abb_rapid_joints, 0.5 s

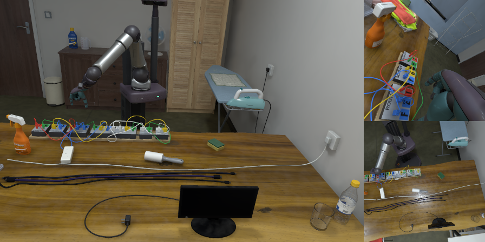R joints 40 31 -22 96 -32 54 92, 230 -466 974, -6 6 -100, -69 -73 0, 55, tips 15 -1 125, 15 94 126, 6 44 74, -10 40 66, -21 39 60. Torso joints 660. Base. Camera 1838 -730 1647, -77 47 -43, 49 87 7
MoveAbsJ [40.3,30.7,-22.2,95.6,-32.5,53.8,91.9], vmax, fine, tool0;
g_MoveTo 54.8;
Set_thumb [15.1,-0.7,124.6];
Set_index [15.1,94.5,125.9];
Set_middle [6.3,43.6,74.4];
Set_ring [-9.6,40.3,65.9];
Set_little [-21.0,39.2,60.0];
Set_torso [660.2];
Set_base [0.0,0.0,0.0];

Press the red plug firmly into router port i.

MoveAbsJ [47.3,42.1,-23.4,88.0,-28.2,49.9,92.4], vmax, fine, tool0;
g_MoveTo 35.6;
Set_thumb [15.3,14.2,124.7];
Set_index [15.1,82.2,126.0];
Set_middle [6.3,43.6,74.5];
Set_ring [-9.7,40.4,66.0];
Set_little [-20.7,39.2,60.0];
Set_base [-0.2,-0.4,0.0];
